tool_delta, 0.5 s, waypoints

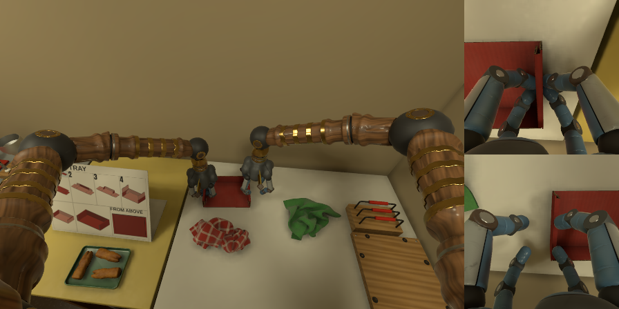R 102 785 564, 0 100 0, -70 0 71, 62, tips 0 -41 179, 41 0 178, 0 41 178, -40 0 178. L -127 840 567, 0 100 1, -72 0 -69, 9, tips 0 12 173, 16 -5 170, 5 -16 170, -10 3 171. Base. Camera 864, 0 72 69, 100 0 0

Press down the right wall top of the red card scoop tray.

R499501520500500501501t500500500i500500500m500500500r500500500 L500500504500500500492t500481486i480506486m496520486r526497479 B500500500
